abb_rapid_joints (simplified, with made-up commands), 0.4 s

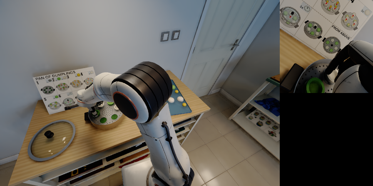R joints -35 17 114 -60 28 69, 589 302 94, 1 0 -100, 100 4 1, 48, tips 22 19 176, 21 113 178, 9 62 106, -14 57 94, -31 55 84. Torso joints 528. Base. Camera 20 135 748, 69 -21 -70, -29 -96 0
MoveAbsJ [-34.9,17.3,113.8,-59.6,28.4,69.1], v10, fine, tool0;
g_MoveTo 47.5;
Set_thumb [21.5,18.9,176.4];
Set_index [21.3,113.4,177.5];
Set_middle [9.2,62.2,105.5];
Set_ring [-14.2,56.8,93.7];
Set_little [-30.6,54.9,84.4];
Set_torso [528.2];
Set_base [0.0,0.0,0.0];

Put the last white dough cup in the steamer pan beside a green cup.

MoveAbsJ [-24.5,11.5,116.1,-45.5,24.6,48.9], v300, fine, tool0;
g_MoveTo 47.7;
Set_index [21.4,113.6,177.5];
Set_middle [9.2,62.2,104.8];
Set_ring [-14.3,56.7,93.8];
Set_little [-30.0,54.8,83.7];
Set_base [0.2,-0.2,0.0];
